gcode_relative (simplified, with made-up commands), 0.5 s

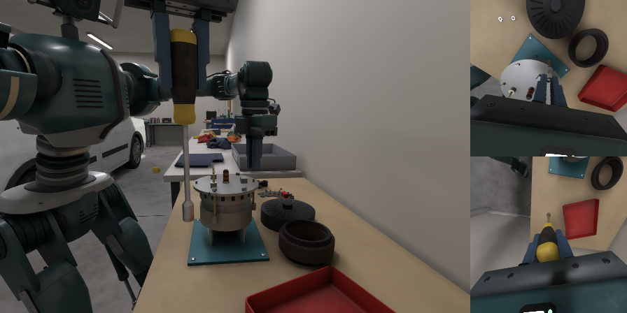R 469 -262 364, -1 1 -100, 76 66 0, 29. L 505 35 200, 0 1 -100, 74 -67 -1, 9. Base. Camera 595 -518 327, -24 95 -19, 97 24 0

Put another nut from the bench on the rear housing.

T1 G91 G1 X0.0 Y0.0 Z0.0 A0.0 B0.0 C0.0 S0.0
T2 G91 G1 X0.1 Y-0.7 Z-4.9 A-0.1 B-0.2 C3.4 S0.0
